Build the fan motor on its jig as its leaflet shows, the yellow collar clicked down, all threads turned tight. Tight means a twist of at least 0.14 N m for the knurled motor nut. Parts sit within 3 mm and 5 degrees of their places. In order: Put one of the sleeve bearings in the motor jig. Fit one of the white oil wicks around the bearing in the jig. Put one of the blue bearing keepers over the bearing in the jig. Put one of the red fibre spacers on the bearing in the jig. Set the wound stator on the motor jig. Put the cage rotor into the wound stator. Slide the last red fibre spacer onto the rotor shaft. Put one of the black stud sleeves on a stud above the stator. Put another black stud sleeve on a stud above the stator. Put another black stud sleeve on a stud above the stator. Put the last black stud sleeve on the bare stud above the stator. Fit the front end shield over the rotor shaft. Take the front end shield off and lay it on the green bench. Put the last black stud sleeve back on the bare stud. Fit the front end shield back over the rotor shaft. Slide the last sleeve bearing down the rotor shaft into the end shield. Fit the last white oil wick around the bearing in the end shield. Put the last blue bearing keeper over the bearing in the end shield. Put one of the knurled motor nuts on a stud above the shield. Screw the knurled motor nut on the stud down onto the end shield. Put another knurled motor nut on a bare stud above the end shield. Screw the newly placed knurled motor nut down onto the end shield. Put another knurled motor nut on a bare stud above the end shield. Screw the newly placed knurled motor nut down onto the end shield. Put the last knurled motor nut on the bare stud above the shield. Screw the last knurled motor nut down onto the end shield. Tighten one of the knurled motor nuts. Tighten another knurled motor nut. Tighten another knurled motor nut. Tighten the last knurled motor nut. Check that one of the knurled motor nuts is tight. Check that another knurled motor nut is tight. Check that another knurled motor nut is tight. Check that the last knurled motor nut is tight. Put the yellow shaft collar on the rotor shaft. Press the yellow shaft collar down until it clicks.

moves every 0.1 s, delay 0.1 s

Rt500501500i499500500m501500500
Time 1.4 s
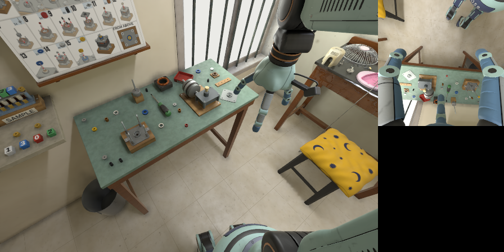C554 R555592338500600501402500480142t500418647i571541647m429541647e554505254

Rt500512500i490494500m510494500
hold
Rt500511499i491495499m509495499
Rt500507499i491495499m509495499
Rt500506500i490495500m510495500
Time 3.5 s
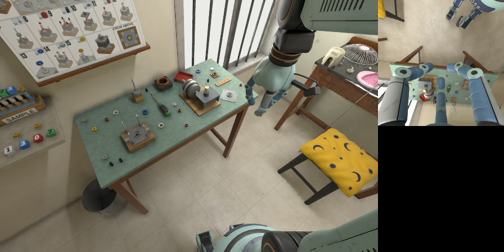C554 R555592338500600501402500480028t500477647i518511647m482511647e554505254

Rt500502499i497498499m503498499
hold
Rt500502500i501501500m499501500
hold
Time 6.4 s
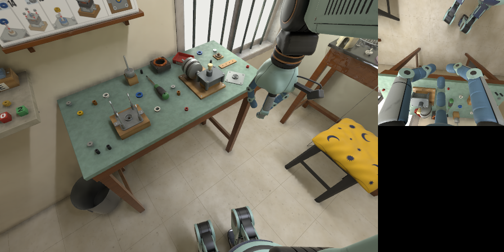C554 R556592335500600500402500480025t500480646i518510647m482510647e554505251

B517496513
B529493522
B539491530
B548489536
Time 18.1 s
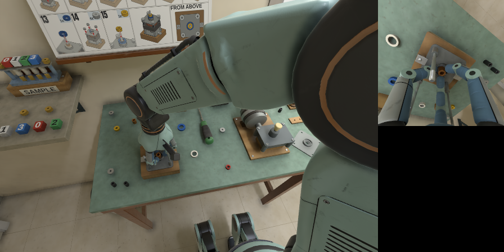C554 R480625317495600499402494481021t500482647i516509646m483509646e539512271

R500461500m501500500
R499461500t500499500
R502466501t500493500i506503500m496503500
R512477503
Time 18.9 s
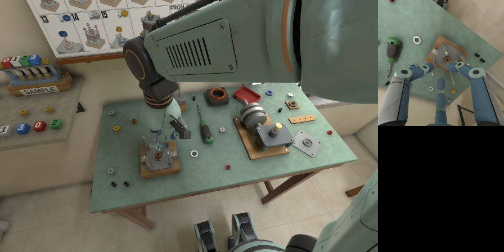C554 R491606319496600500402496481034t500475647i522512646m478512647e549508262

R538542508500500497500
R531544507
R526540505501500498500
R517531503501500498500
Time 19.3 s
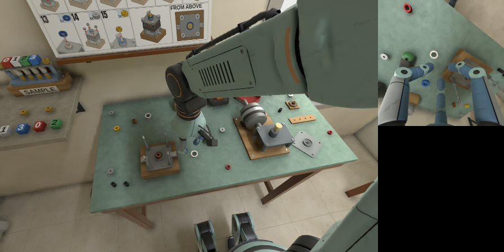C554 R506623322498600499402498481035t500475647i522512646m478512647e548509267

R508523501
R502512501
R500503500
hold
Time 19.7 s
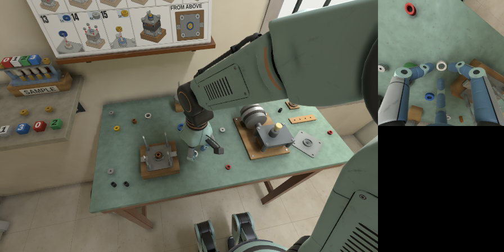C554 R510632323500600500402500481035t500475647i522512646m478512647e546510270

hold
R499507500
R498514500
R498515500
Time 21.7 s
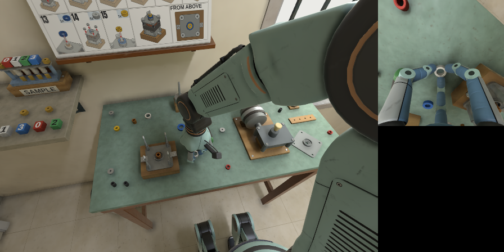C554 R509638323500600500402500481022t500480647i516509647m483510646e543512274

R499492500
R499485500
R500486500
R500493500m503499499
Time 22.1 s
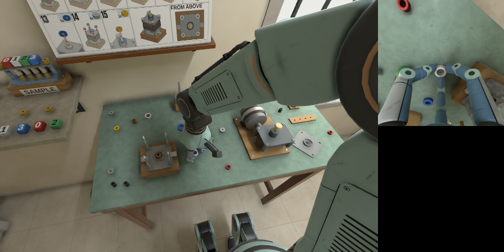C554 R509634323500600500402500481022t500481647i516509647m483510646e545511271

R500498500
hold
hold
R498490500500501500500
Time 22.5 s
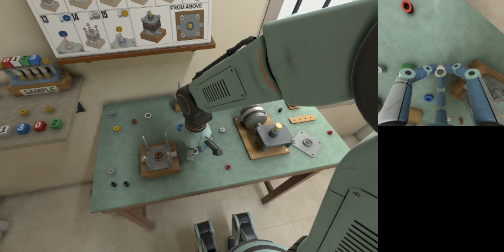C554 R509633323500600500402500481022t500481647i516509647m484510646e545511271

R495478499500505500500
R488466497500514499500
R479457496500523498500
R470453494501532498500
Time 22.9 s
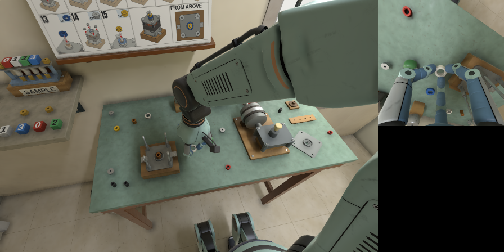C554 R505622322501600500400501496022t500481647i516509647m484510646e548509265

R464454493501538498500
R459461492501542498500
R457473492502542499500
R462489493502535499500
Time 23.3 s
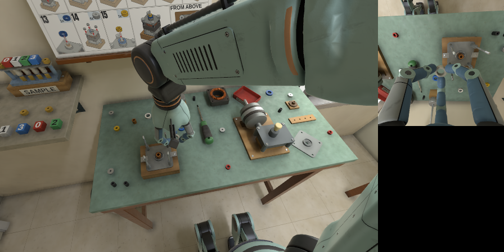C554 R489604319504600501414503551022t500481647i516509647m484510646e546509265

R471505494501525499500
R483518497500514500500
R493526499500506501500
R499530499
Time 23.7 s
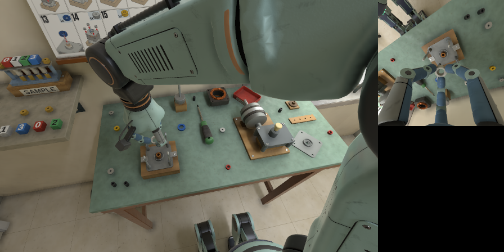C554 R479607317506600501434503575022t500481647i516509647m484510646e539511269

R500531500
R500529500
R500523500
R501514500
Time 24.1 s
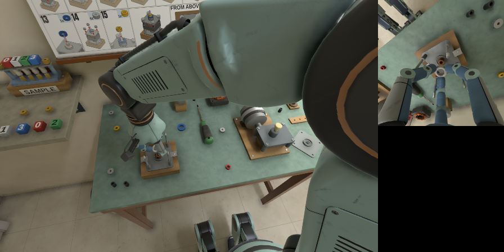C554 R478620317505600501435503576022t500481647i516509647m484510646e535513272

hold
hold
hold
R500504500
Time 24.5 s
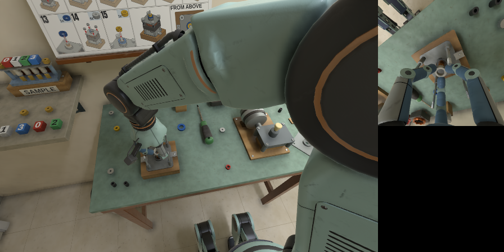C554 R479622317505600501435502576022t500481647i516509647m484510646e535513272

R500508499
R500508499t500501499m503497498
R500506500
R500504501
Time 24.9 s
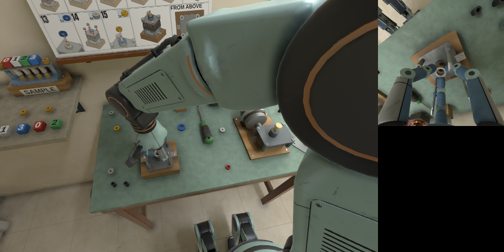C554 R479625317505600501435503576022t500480647i516509647m484509646e534514273

R500504500
R500506500m502499500
R500508500
R500508500
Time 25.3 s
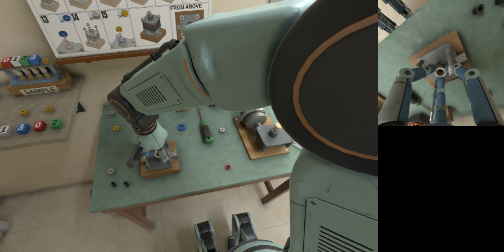C554 R479627317505600501435502576022t500480647i515509647m484509646e533515274

R500505500
hold
hold
Rt500501500i499500500m501500500
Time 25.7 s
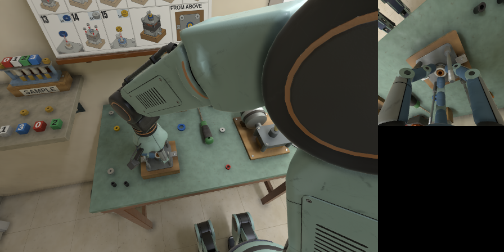C554 R478628317504600501435502576022t500480647i515509646m483509647e533515274

Rt500499500i501501500m499501500
Rt500497500i503502500m497502500
Rt500496500i504502501m497502500
Ri503502501
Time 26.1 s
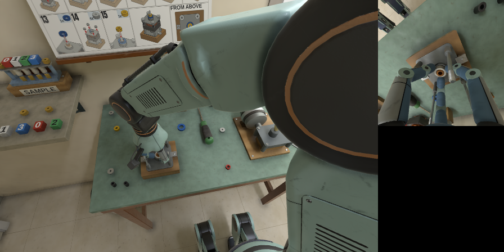C554 R479628317505600501435502576027t500477647i517510646m481511647e533515275

Rt500499500i503502501
hold
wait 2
R500494500i501500500m499500500
R500486500
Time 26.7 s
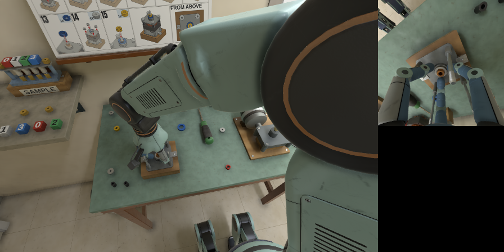C554 R479628317505600501435503576031t500476647i519512647m480512647e533515274

R500475500
R500467500
R500463500
R500464500
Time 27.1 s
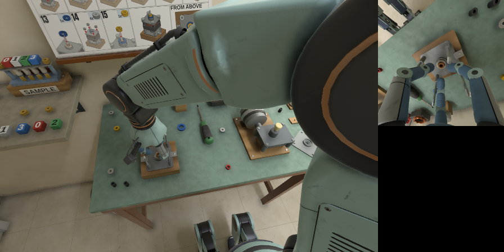C554 R479617317505600501435502576032t500476647i520511647m479512647e538512270

R500472500
R499482500
R499491500
hold
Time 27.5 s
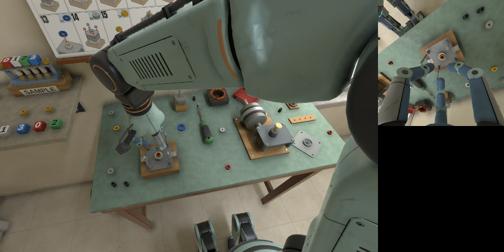C554 R479606317505600501435502576032t500476647i520511647m479512647e540511268

hold
hold
Rt500497501i503502501m498502501
Rt500483505i515509505m486509504
Rt500466505i533519505m468519504
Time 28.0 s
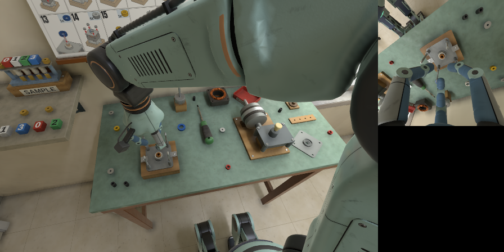C554 R479606317505600501435502576040t500471648i524514648m476514648e540511268

Rt500451500i543525500m457525500
Rt500461496i537522495m462522495
Rt500474494
Rm490506496
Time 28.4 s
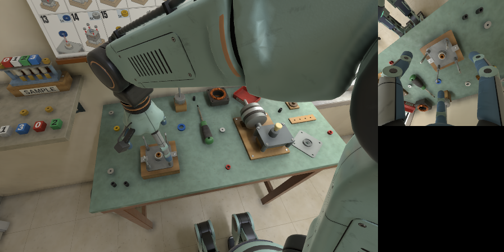C554 R479606317505600501435502576140t500423648i567539648m433539648e540511268

hold
hold
R500499501t500501500i500499500m501499500
R501496501t500515500i490494500m511494500
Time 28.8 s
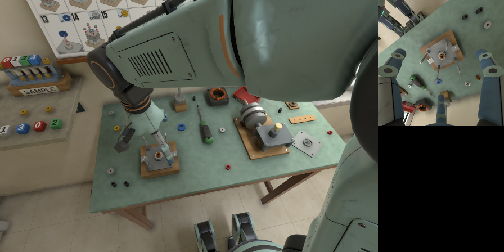C554 R479606317505600501435502576142t500418646i570541647m430541647e540511268

R502494502t500514500
R503494505500501500500t500511500i491495500m510494500
R504495508500502500500t500506500i491495500m509494500
R505496511500502500500t500504500i490494500m510494500
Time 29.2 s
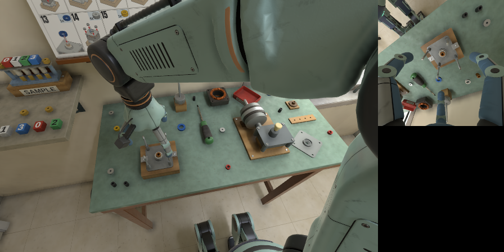C554 R480603319505600501436502576118t500433647i559534647m442533647e541510268

R506496513500502500500t500505500i491495500m510494500
R507498514500503500500t500505500i491495500m510495500
R508500515500504501500t500507500i491494500m510494500
R509503516501504501500t500508500i490494500m510494500
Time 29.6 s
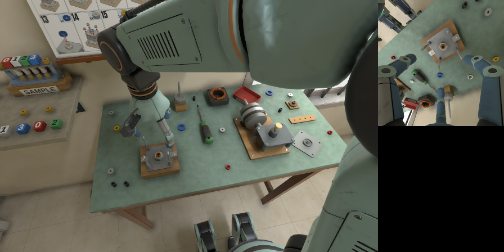C554 R483602325504600500439502579096t500440647i547527647m455526647e541511269

R509505517501504500500t500509500i490494499m510494496
R508508517500504500500t500509500i490494494m510494492
R508511517500505501500t500508500i489494490m511494487
R509513517500505501500t500509499i489494487m510494489
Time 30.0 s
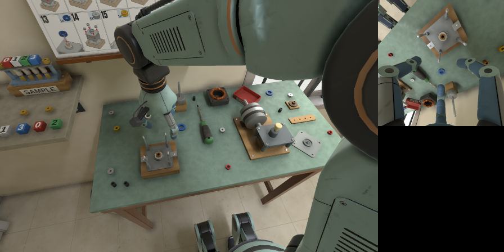C554 R486606332503600500444501583068t500451647i534519642m468518639e540512272

R509514516500505501500t500512493i491495491m504498494
R507515515501505501500t500512490i497498495m503498498
R507516514501505500500t500512487i497498498m502499499
R507517513500504500500t500510493i498499499m500500499
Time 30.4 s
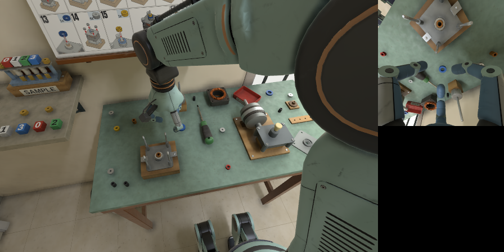C554 R490612339502600501451501587048t500465637i526515633m474515633e538514277

R507518513500504501500t500509498i488493494m510494494
R507517513500504501500t500496504i499500500m501499500
R507517513500504500500t500498499
R506517513501504500500t500499497
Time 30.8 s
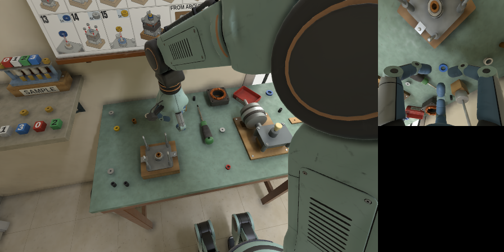C554 R493620345501600500456501590040t500468636i522513631m477513632e537517282

R506517511501504501500t500503497i497498499m504498499
R506516510500504501500t500511495i485491491m516491491
R505515510500503501500t500501499i497498499m503498499
R504514509500502500500t500499500i505503502m495503502
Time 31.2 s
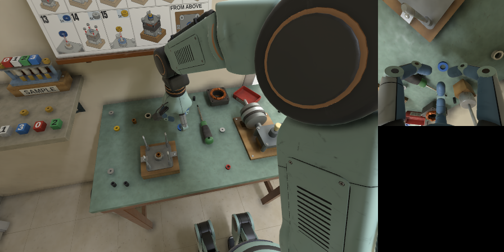C554 R495627349500600500461500592023t500476631i515508627m485508628e536520286

R504512507500502500500i510506505
R503511506500502500500
R503510505
R502509503500501500500
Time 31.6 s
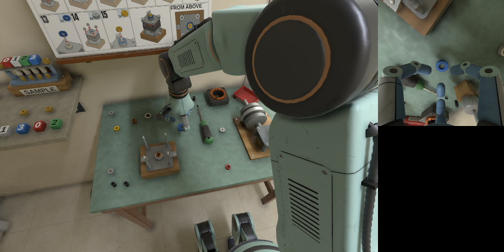C554 R497632352500600500463501593040t500471633i524514632m476514632e535523290

R500507501
R500506500
R500506500
hold
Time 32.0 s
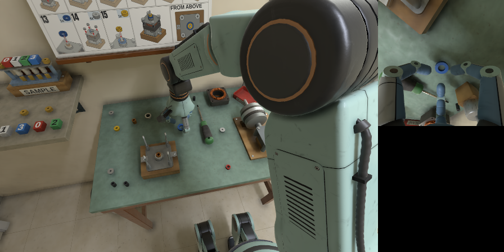C554 R497635352500600500464500593041t500471633i524514632m476514632e534524291

hold
hold
R500507500
R499514500
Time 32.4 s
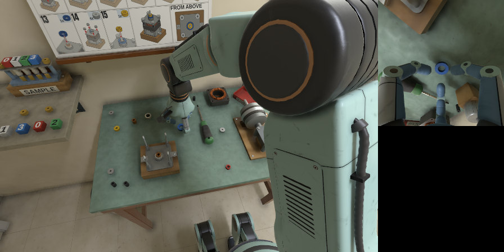C554 R497636352500600500464500593041t500471633i524514632m476514632e534524292

R499516500
R500513500
R500510500
R500507501
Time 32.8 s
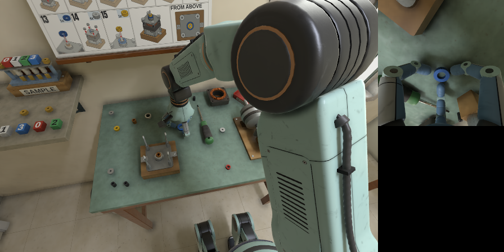C554 R497642352500600500464500593041t500471633i524514632m476514632e532526294

hold
Rt500506500i496498501m504498501
hold
hold
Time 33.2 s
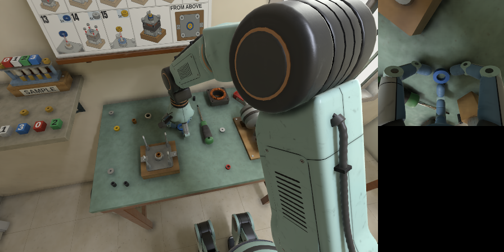C554 R497642353500600500464500593035t500475632i522513632m478512632e532527294

R500503499500500500500t500503501i496498501m504498501
Rt500502500m504498500
Rt500502500i496498500
R500503500t500499499i499499499m501499499
hold
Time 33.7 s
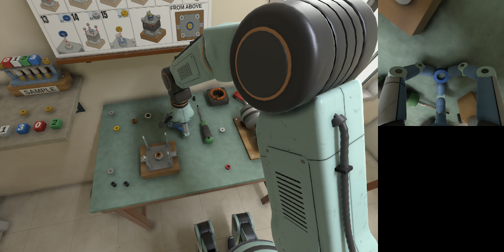C554 R496642353500600500464500593029t500478632i520511632m480511632e532526294

R500502500
R500499499m501500500
R500494499
R500487500i499500500
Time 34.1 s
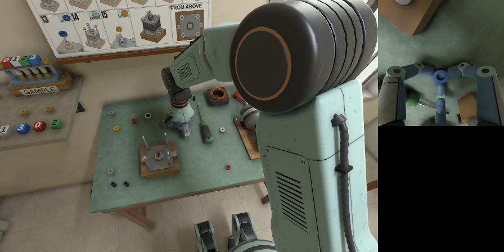C554 R497641352500600500464500593030t500477632i520511632m480511632e533526294

R500483500
R500489500
R500496500
hold
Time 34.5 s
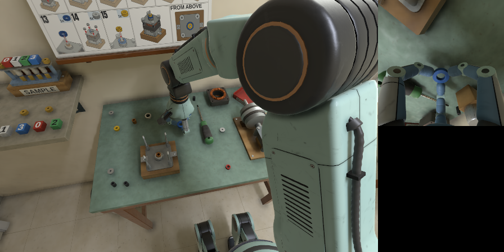C554 R497637352500600500464500593030t500477632i520511632m480511632e534524292

hold
R498491497500499500500
R496480492500498500500
R492468484501495500500
R488459476501492499500
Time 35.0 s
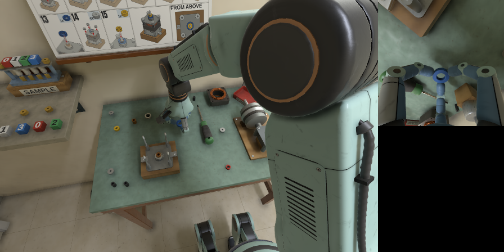C554 R495631350500600500462500592030t500477632i520511632m480511632e535520286

R485454470500490499500
R484453467500489499500
R482457463500489499500
R480463460499488499500
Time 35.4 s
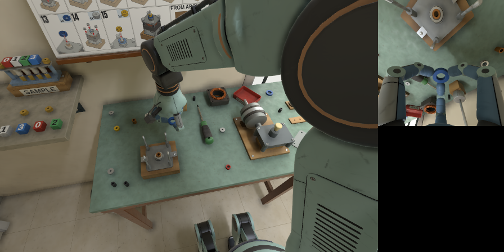C554 R489611337501600502448499585030t500477632i520511632m480511632e540513273

R479478460499489499500
R480493462499491500500
R485505471499494500500
R491514482500497500500
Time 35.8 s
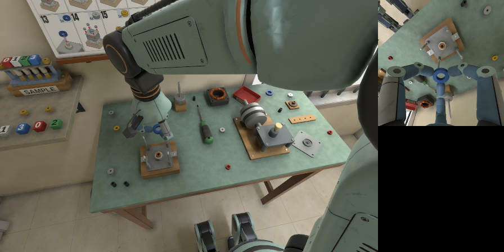C554 R480604320502600502436500577030t500477632i520511632m480511632e542510267

R496523491500498500500
R499529497
R500532500
R500532501
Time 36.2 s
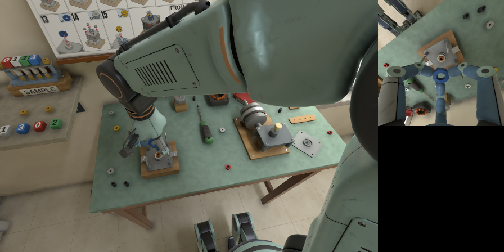C554 R479614316502600502434500575030t500477632i520511632m480511632e539511269

R500529500
R500523500
R501513500
R501504500
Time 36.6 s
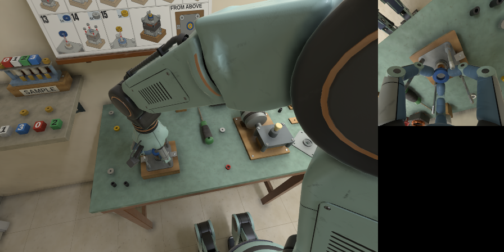C554 R479626317502600502434500575030t500477632i520511632m480511632e535514273

hold
hold
R499503500
R499506500
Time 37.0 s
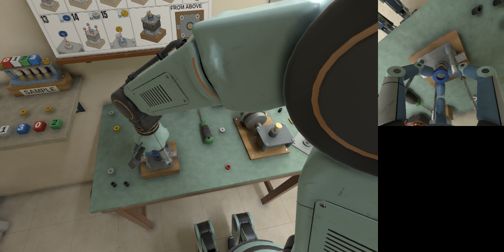C554 R479626317502600502434500575030t500477632i520511632m480511632e535514273

R499507500
R500506500
R500505500
R500504500
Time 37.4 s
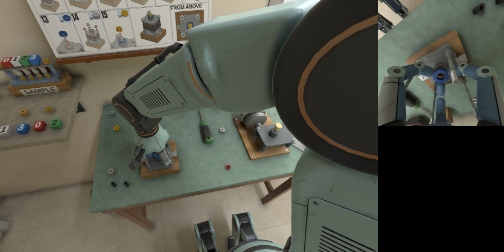C554 R479629317502600502434500575030t500477632i520511632m480511632e534514274

R500505500
R500505500
R500504500
hold
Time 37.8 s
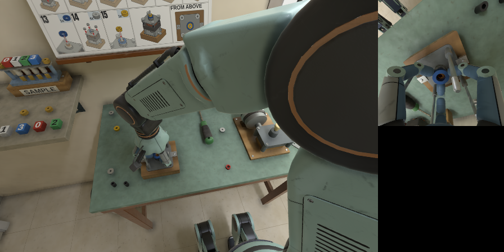C554 R479631317502600502434500575030t500477632i520511632m480511632e533515275

hold
Rt500499500i501501500m499501500
Rt500497500i502501500m498501500
Rm498501500
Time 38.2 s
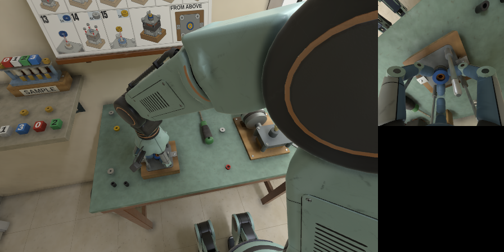C554 R479631317502600502434500575031t500476632i520512632m480512632e533515275

hold
hold
R501499500
hold
R500500500
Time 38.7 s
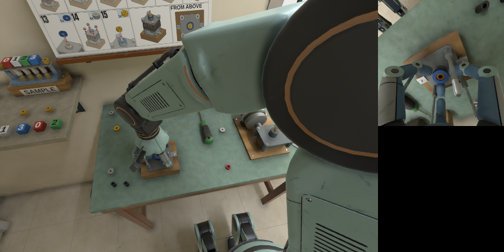C554 R479631317502600502434500575035t500474632i522512632m479513632e533515274

Rm499500500
R500499500
R500493500
R500485500
R500473500
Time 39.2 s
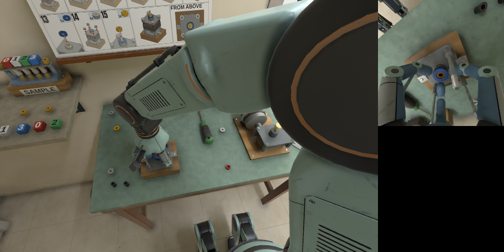C554 R479628317502600502434500575036t500473632i522512632m478513632e534514273

R500464500i501501500
R500459500t500500501
R500461500i501501501
R500470500
